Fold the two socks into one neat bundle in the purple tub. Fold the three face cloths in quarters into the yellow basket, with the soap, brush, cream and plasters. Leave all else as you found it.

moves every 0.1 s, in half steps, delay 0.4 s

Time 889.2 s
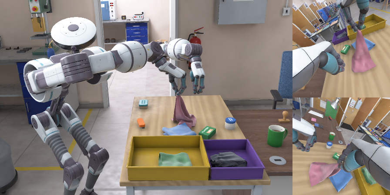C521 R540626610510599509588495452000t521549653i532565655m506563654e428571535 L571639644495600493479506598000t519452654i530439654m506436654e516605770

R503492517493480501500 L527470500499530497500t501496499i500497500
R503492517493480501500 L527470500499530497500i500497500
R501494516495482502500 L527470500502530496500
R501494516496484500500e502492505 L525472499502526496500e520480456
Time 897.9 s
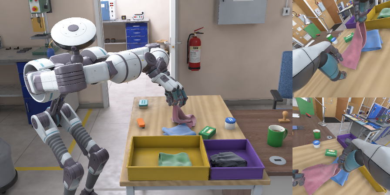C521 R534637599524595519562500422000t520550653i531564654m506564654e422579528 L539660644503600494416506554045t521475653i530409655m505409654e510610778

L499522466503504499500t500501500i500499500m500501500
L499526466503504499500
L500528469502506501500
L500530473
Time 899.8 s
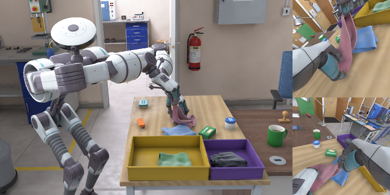C521 R534637599524595519562500422000t520550653i531564654m506564654e422578528 L539674630502600496420504559042t521473653i530411655m506411655e521610764

R500500500 L500506500
Li499500500
L500506500
hold
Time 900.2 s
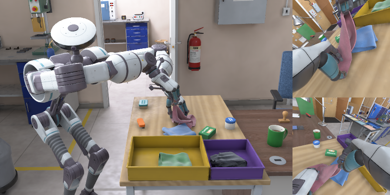C521 R534637599524595519562500422000t520550653i531564654m506564654e422578528 L539675630503600496420504559042t521473653i530411655m506411655e521610764

L500506500
Lm499500500
Li501500500
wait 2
Lt500499500i500502500m500501500
L502506501t500496500i500505500m501504500
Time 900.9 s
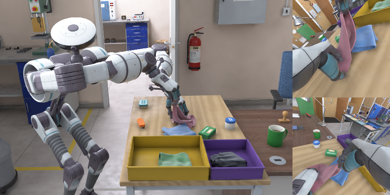C521 R534637599524595519562500422000t520550653i531564654m506564654e422578528 L539676630503600496420505560042t521473653i530411654m505411654e521610764

L504506500
Lt500496500i500505500m500504500
L504506497t500496500i500505500m500504500
L504508497i500505500
L504506497t500496500i500505500m500504501
L504506497t500496500i500505500
Lt500496500i500505500m500504500
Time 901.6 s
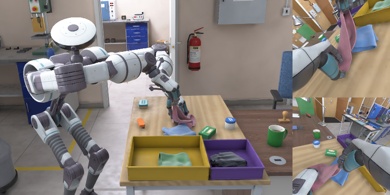C521 R534637599524595519562500422000t520550653i531564654m506564654e422578528 L540676630503600496420504560033t521469653i530417655m506415654e521611764

L504508497t500496500i500505500m500505500
Lt500496500i500505500
L505506498t500495500i500505500m500504500
Lt500495500i500505500m500504500
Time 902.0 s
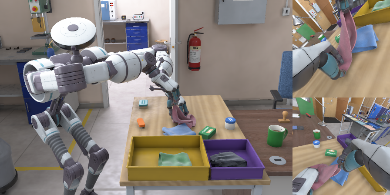C521 R534637599524595519562500422000t520550653i531564654m506564654e422578528 L540676630502600496420504559024t521466653i530423655m506420654e521611763

L505508498t500495500i500506500m500504500
L504508497t500495500i500506500m500504501
L504508497t500494500i500506500m500504501
L504508497t500494500i500507499m500505500
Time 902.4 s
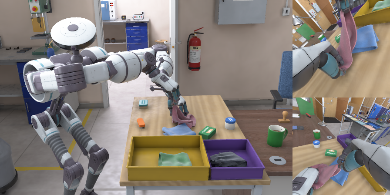C521 R534637599524595519562500422000t520550653i531564654m506564654e422578528 L541676629502600496420504559015t521462653i530429655m506425654e522611763

L505508498t500498500m500506500
Lm500506499
L503508499m500506500
Lt500497499m500506499
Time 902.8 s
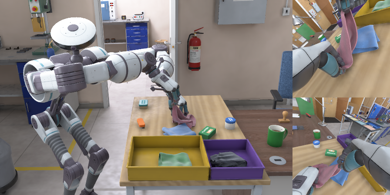C521 R534637599524595519562500422000t520550653i531564654m506564654e422578528 L541676629502600496420504559007t521459654i530434656m506429655e522611762

Lt501488497i499507497m500502498
Lt502477493i499514494m500505496
Lt503467488i499520491m501508495
Lt504466488i499521491
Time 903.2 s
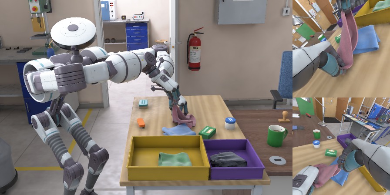C521 R534637599524595519562500422000t520550653i531564654m506564654e422578528 L542676628502600496420504559004t521460654i530437655m506436654e522610762

Lm501509496
L502506501i501522491
hold
hold
Lt503466487
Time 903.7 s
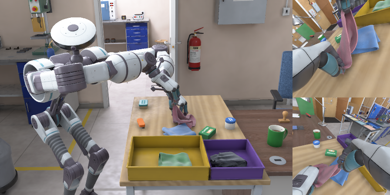C521 R534637599524595519562500422000t520550653i531564654m506564654e422578528 L542676628502600496420504559001t521458654i528437655m506436654e522611762

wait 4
R502500501500498500500 L502498501500502500500
R502498501 L504488502
R503496504499496502500 L507476504497504501500
R504494506499496502500 L510464507496506500500
R504490509499494502500 L516458513496512500500
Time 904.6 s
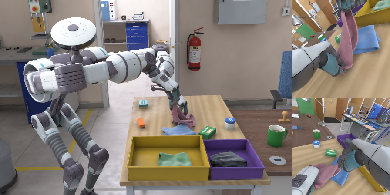C521 R534637599524595519562500422000t520550653i531564654m506564654e422579528 L542676629502600497420504560001t522459654i531438655m506436654e522610762

R504488509499492502500 L520458517496518503500
R504486509496490503500 L525460522496522503500
R504486509496490503500 L530462524496526503500
R505484512496490503500 L532462525496526503500
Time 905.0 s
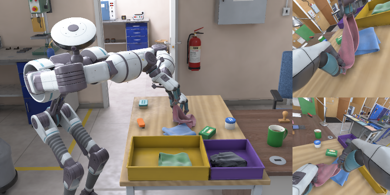C521 R535636600522596519565500424000t520550653i531564654m506564654e422578528 L544669630502600495423505564001t522459654i531438655m506436654e520610766

R505484512496488503500e503484508 L533462523497526501500
R505486512496486503500 L532462521499526502500
R505486512495486502500 L532462521500528500500
R504490513494484504500 L533464519500528500500
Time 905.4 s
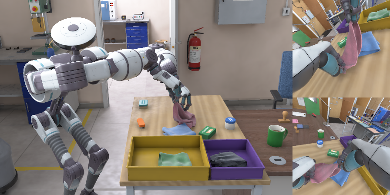C521 R535633602519596519570500429000t520550653i531564654m506564654e423577529 L550661634499600492435505576001t522459654i531438655m506437654e515609773

R506488514492484503500 L534462517500528500500
R505490516495484502500 L534464517500528500500
R507490517495484502500 L532462516500528500500
R507490517495484502500 L533462515501528498500
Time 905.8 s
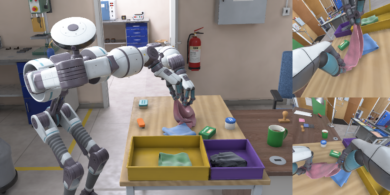C521 R536630605515597517577499437000t520550653i531564654m506564654e424574531 L556654639498600492451505587001t523459654i531438655m506437654e513608775

R507488517492484503500 L535464511501528498500
R505490516492484503500 L536464509501528498500
R505490516493484501500e505486512 L535464507500528500500
R505490516493482501500 L534464504501528498500e521486472
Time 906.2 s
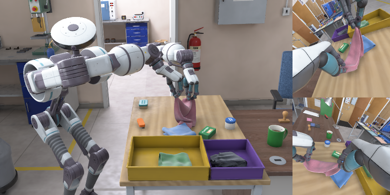C521 R537628608512598514584497446000t520550653i531564654m506563654e425573533 L563646642497600493469506595001t523459654i531438655m506437654e514607774

R504488518493482501500e501488507 L534466504499526497500e519484472
R504488518491482500500e508494511 L533464501499526497500
R504492518491482500500 L534468504499528497500
R506488519491482500500 L536464500499528497500
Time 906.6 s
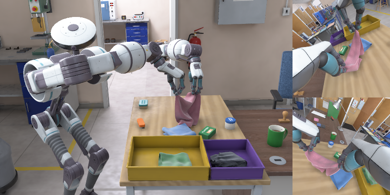C521 R538626611510599510589496455000t521550653i531564654m506563654e427570535 L569640643496600493486506599001t523459654i531438655m506438653e517606769

R504492518492482503500 L535470502499526497500
R504492518493484501500 L531470500502524496500
R503492515493486501500 L529474501502522496500
R503494513496490500500 L522480500501518498500
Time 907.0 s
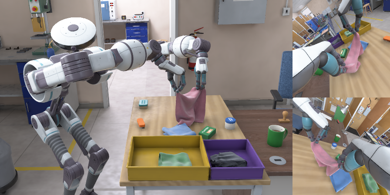C521 R539624614508600505594494467000t521550653i531564655m506563654e428569537 L576632644497600493506507600001t523459654i531438655m506438653e521603763

R503494508497492501500 L516486499500512500500
L509492500501506498500
hold
L500498500
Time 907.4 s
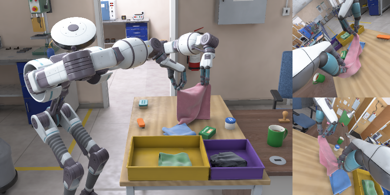C521 R540623617507600500597493478000t521550653i531564655m506563654e430568539 L583626644498600493522507597001t523459655i531438655m506438653e526601755

hold
hold
hold
hold
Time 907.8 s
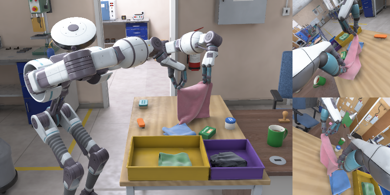C521 R540622618507600499598494480000t521550653i531564655m506563654e430568539 L584625644499600493526507596001t524459655i531438655m506438653e526600754

hold
hold
R503492495498500499500 L506490496
R505482489 L510478494
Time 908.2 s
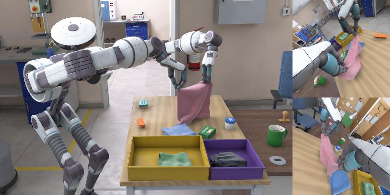C521 R540622618507600499598493480000t521550653i531564655m506563654e430568539 L584625644499600493526507596001t524459655i531438655m506438653e526600754

R506472488 L513468491500498500500
R506470488500502500500e494482504 L513466491
R505474491500504500500 L513468493500496500500
R502480496498504499500 L508476497500496500500
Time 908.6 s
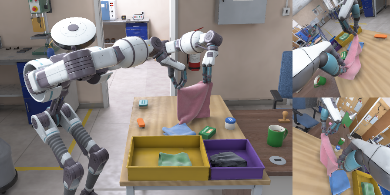C521 R541620617507600499598493480000t521550653i531564655m506563654e430568539 L585623643499600493526507596001t524459655i531438655m506438653e527600752

R494494508 L497492510
R488506519 L490506520
R484516528 L485516530
R481520533 L482520531
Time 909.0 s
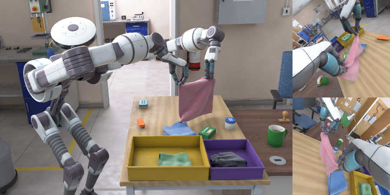C521 R542615615507600498597492478000t521550653i531564655m506563654e429565540 L588617642498600493524507597001t523459655i531438655m506438653e528598749

R481522533 L481524533
R482524531e508496511 L483526529
R483526529 L485528529
R483526529 L484528528
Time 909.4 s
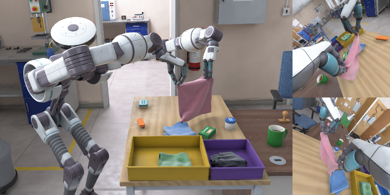C521 R539618620508600498597492478000t521550653i531564655m506563654e430565541 L585619647499600493524507597001t523459655i531438655m506438653e526600755

R483526529 L484526528
R483526529 L485526526
R484526528 L486526527
R484528528 L485526526
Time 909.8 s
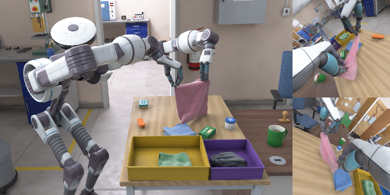C521 R535623626508600498597492478000t521550653i531564655m506563654e431565542 L581625653499600493524507597001t523459655i531438655m506438653e522602761

R484528528e512502513 L485526526
R484528528e512502513 L485526526
R484528528e512502513 L485526529
R485528526 L485526526
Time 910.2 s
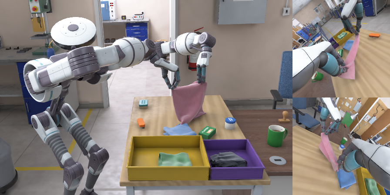C521 R532628632508600498597492478000t521550653i531564655m506563654e434567544 L578630658499600493524507597000t523459655i531438655m506438653e518605767

R484528528 L485528526
R484528528 L485526526
R484528528 L486526527
R482528527 L485526526
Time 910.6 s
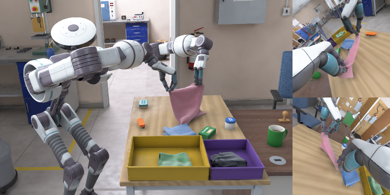C521 R528635638508600498597492478000t521550653i531564655m506563654e436567547 L574636664499600493524507597000t523459655i531438655m506438653e514607773

R482528527 L485526526
R485526526e514504516 L485526526
R485526526e516502522 L485526526
R484526528e515504519 L485526526
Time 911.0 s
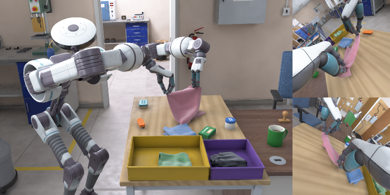C521 R525640643507600498597492478000t521550653i531564655m506563654e439569549 L572641669499600493524507597000t523459655i531438655m506438653e510608778

R485526526e514506516 L487524525
R488522523e513508514 L487522520
R490516515e512520506 L490516515
R492514512e512530499 L495512511
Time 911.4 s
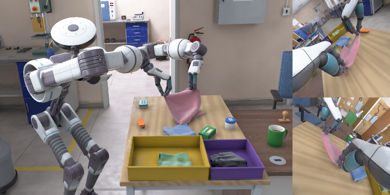C521 R522645649507600498597492478000t521550653i531564655m506563654e442570552 L569646674499600493524507597000t523459655i531438655m506438653e505609783

L497506505
hold
hold
hold
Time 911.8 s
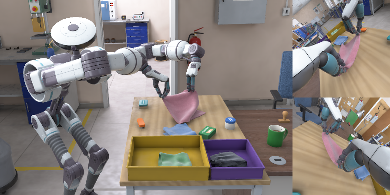C521 R520649652507600498597492478000t521550653i531564655m506563654e445574554 L566650678499600493523507597000t523459655i531438655m506438653e502610786

R496500500 L495500502500498500500
R494500499500498500500 L491500504500496500500
R490500497500494500500 L485498508500494500500
R488500496502492501500 L479498510500492500500
R485500495502490501500 L475498510500490500500
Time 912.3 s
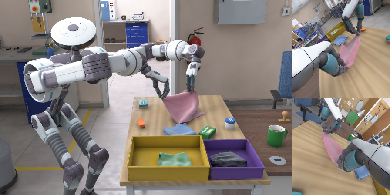C521 R519649653507600498597492478000t521550653i531564655m506563654e445575554 L566650678498600493523507597000t523459655i531438655m506438653e502610787

R483498494499490502500 L471500512500490500500e472510524
R483498494499490502500e493504492 L470498514500490500500e469512525
R485500495500490500500e486502479 L470498514500490500500
R485498495502488501500e483496480 L473496513498488499500
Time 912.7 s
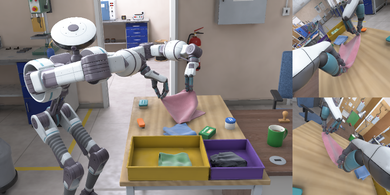C521 R518649652507600499598493482000t521550653i531564655m506563654e443576551 L563650679499600493519507598001t523459655i531438655m506438653e497610790

R481502493502488501500 L470502511499488502500
R485498495500490500500 L474498511499490502500
R487500495500492500500 L477498511500492500500
R490500497500494500500 L482500509500494500500
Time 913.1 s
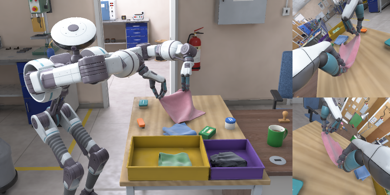C521 R514649651507600499599493489000t521550653i531564655m506563654e441576547 L557649682500600493511507599001t523459655i531438655m506438653e491612795

R492500498502496501500 L487500507500496500500
L494500504
R498500499499498502500 L497500501500498500500
hold
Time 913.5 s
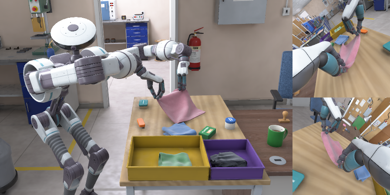C521 R511649650507600500600493496000t521550653i531564655m506563654e438576544 L551649684500600493504507600001t523459654i531438655m506438653e486613799

hold
hold
R501500498
hold
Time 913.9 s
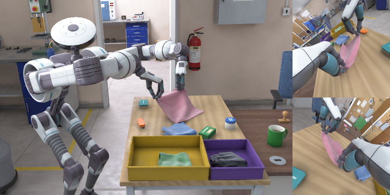C521 R510649650506600500600494497000t521550653i531564655m506563654e438576543 L550649685500600493502507600001t523459654i531438655m506438653e484613800

R501506498 L500506500
R500512500 L497512501
R501516498501498503500 L497516501502500501500
R505516496 L497516501504500500500
R508512488 L503514495
R513508484 L508508488
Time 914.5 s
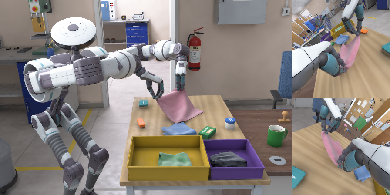C521 R511650650506600500600494497000t521550653i531564655m506563654e438577543 L550650685500600493502507600001t523459654i531438655m506438653e484613800

R520504479499500502500e493498492 L519504480
R524504474 L524504474503500499500
R525504472 L527504473
R525504472501500503500 L525504472
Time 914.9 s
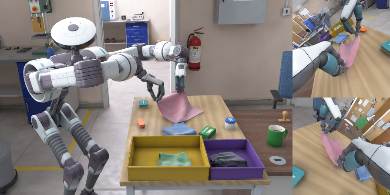C521 R512652648505600500600495498000t521550653i531564655m506563654e438579542 L551653684500600495502505600001t523459655i531438655m506438653e485613799

R524504474 L524504474503500499500
R523506476501500503500 L523506476
R521512477e496508494 L521510477503500499500
R521514477500500504500e497502496 L521512477503498499500
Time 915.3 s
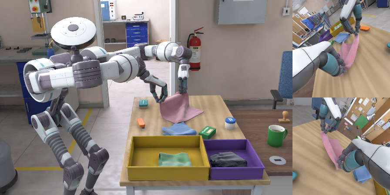C521 R516653643504600500600496498000t521550653i531564655m506563654e436580540 L555654679500600496502504600001t523459655i531438655m506438653e492611795

R521514477 L520516479504500500500
R521516477500500504500 L520518479504500500500
R520518479 L520518479504500500500
R519518480501500503500 L520516479
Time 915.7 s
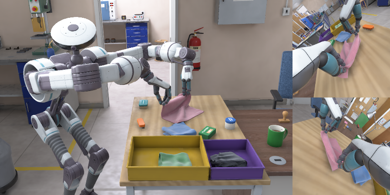C521 R522655638501600500600499498000t521550653i531564655m506563654e435582539 L560656674500600498502502600000t523459655i531438655m506438653e498610790

R519518480500500504500 L519518480504500497500
R518520482 L516520481505500498500
R518522482498498504500 L516520481505500498500
R516522481500498504500 L516520481504500500500
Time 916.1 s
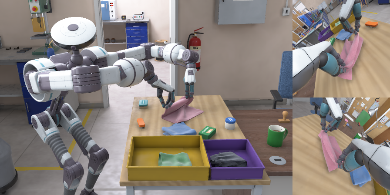C521 R525658634499600500600501498000t521550653i531564655m506563654e435585538 L564659670499600501502499600000t523459655i531438655m506438653e503610785

R515520483500500504500e501508498 L515520483504500500500m500507496
R512520486e504508502 L514518487
R509516491499500502500e502502501 L510514489503500499500
R506512492499500502500e504508502 L507510495
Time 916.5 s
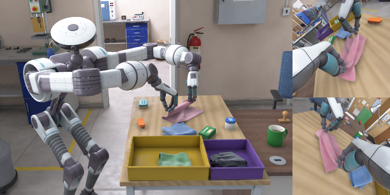C521 R529663630495600500600505499000t521550653i531564655m506563654e436588537 L567663666500600504502496600000t523459655i531438655m506438653e507610781

R505504496e502504501 L505506496
Re500500500 L501502498501500498500
L500500500
hold
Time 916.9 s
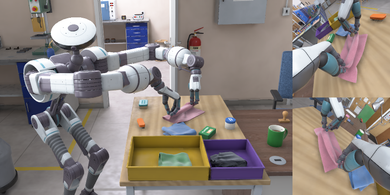C521 R531666628494600500600506498000t521550653i531564655m506563654e437589538 L570667663500600506502494600000t523459655i531438655m505438653e510611778

hold
R500502500 L503502499
R501504498501500503500 L504504497502500501500
R501508498 L505506496
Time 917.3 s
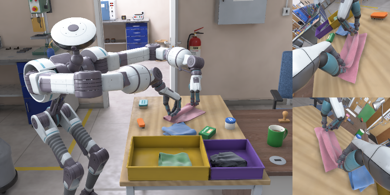C521 R532666627494600500600506498000t521550653i531564655m506563654e437589538 L570667663500600507502493600000t523459655i531438655m505438653e510610778

R501508498501500503500 L506508492503500499500
R500510500500500504500 L506508492503500499500
R500510500 L507510490504500500500
R500512500500500504500 L507510490504500500500
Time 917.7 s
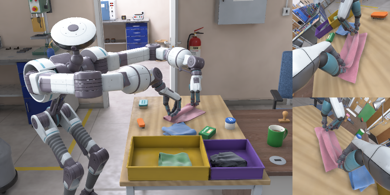C521 R532667627493600500600507498000t521550653i531564655m506563654e437590538 L570668663500600507502493600000t523459655i531438655m505438653e511610777

R499512497 L507512490
R499512497500500504500 L506510492503500499500
R500510500 L505508494503500499500
R502506501 L505506494503502499500
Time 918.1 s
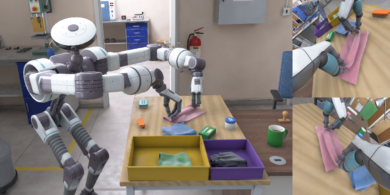C521 R532669627490600501599510498000t521550653i531564655m506563654e438591538 L572670661500600510501490600000t523459655i531438655m505438653e513611774

R500504500499500502500 L505506496503502499500
hold
R500502500
hold
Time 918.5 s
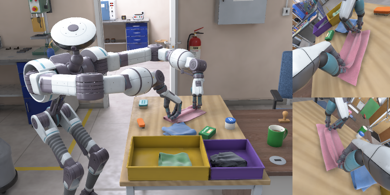C521 R532671627488599501599512498000t521550653i531564655m506563654e438592539 L573672659500599512502488599000t523459655i531438655m505438653e515611772

hold
R502500496i497482492m501491495 L503500499t502466487i497520491
R503500495t503517493i498492496m500499498 L504500497502498501500t501477492i498507497m501499499
R505500494499498502500t501495499i499512501m500512500 L505498496t499498497i499490500m501487500
R506498492t502480500i501518500m500518500 L505498494503500499500t498512499i499476500m501481501
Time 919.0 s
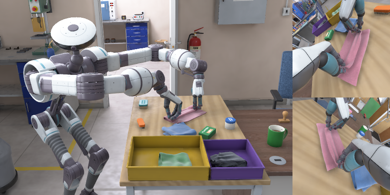C521 R532672627488599500599512498000t521550653i531564655m506563654e439592539 L573672659500599512502488599000t523459655i531438655m505438653e515611772

R509496491t501475501i500522500m500522501 L508496493503500499500t498517500i499478500m500476502
R509494491t500480501i500518499 L508494493i499480499
R509494491t500492500i500508500 L509492491t500507500i500493499m500492500e506492492
R510492489t500499500i500501500m500502500 L507492490t501501500e507490490
